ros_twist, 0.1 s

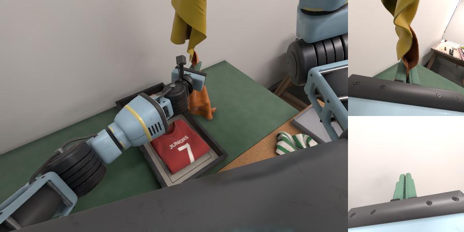R 582 -200 1469, 94 31 -11, 31 -95 -1, 2. L 618 -244 1037, 77 -63 -6, -63 -77 0, 3. Base. Head -15 52. Camera 131 -20 1398, 59 -16 -79, -26 -97 0

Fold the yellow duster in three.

right_twist: {linear: {x: 0.000, y: 0.000, z: 0.000}, angular: {x: 0.00, y: 0.00, z: 0.00}}
right_gripper: {position: 0.000}
left_twist: {linear: {x: 0.000, y: 0.000, z: 0.000}, angular: {x: 0.00, y: 0.00, z: 0.00}}
left_gripper: {position: 0.018}
cmd_vel: {linear: {x: 0.000, y: 0.000}, angular: {z: 0.00}}
head: {pan: 0.00, tilt: 0.00}
